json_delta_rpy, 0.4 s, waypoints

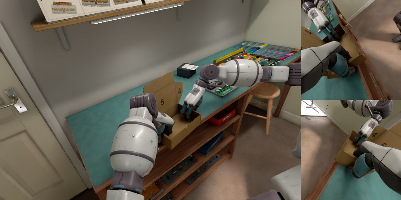R 652 -26 826, 9 13 -99, -8 99 12, 4, tips 22 49 150, 29 72 152, 6 74 152. L 623 198 826, 8 21 -97, -8 98 21, 3, tips 22 -45 153, 30 -69 153, 6 -68 149. Base. Camera 159 499 1431, 72 -42 -56, -57 -82 -11

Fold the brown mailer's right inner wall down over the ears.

{"right": {"position": {"x": 10.5, "y": 2.1, "z": 0.2}, "rotation": {"roll": -1.4, "pitch": 0.0, "yaw": -1.0}, "grip": 0.00, "thumb": {"thumb_x": 1.0, "thumb_y": 7.9, "thumb_z": -1.6}, "index": {"index_x": 0.0, "index_y": -5.1, "index_z": -0.6}, "middle": {"middle_x": 0.0, "middle_y": -3.1, "middle_z": 0.3}}, "left": {"position": {"x": 11.0, "y": 0.2, "z": -4.0}, "rotation": {"roll": -0.3, "pitch": -0.3, "yaw": -0.5}, "grip": 0.00, "thumb": {"thumb_x": -3.9, "thumb_y": -12.9, "thumb_z": -5.0}, "index": {"index_x": -0.1, "index_y": 2.0, "index_z": 0.0}, "middle": {"middle_x": 0.1, "middle_y": 2.0, "middle_z": 0.0}}, "base": {"forward": 0.0, "left": 0.1, "turn_left": 0.0}}
